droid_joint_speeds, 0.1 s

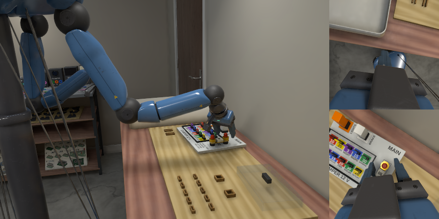R joints 38 20 84 25 -84 -50, 572 -478 78, 52 13 -85, 24 -97 0, 56. L joints -30 -14 138 0 -99 0, 359 55 132, 35 -21 -91, -50 -87 0, 0. Torso joints 738. Base. Camera -292 -1116 497, 62 74 -28, 76 -65 -4

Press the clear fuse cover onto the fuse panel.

[0.02, 0.06, -0.02, -0.01, -0.09, 0.02, 0.41, 0.00, 0.00, 0.00, 0.00, 0.00, 0.00, 1.00, 0.000, 0.000, 0.000, 0.00]
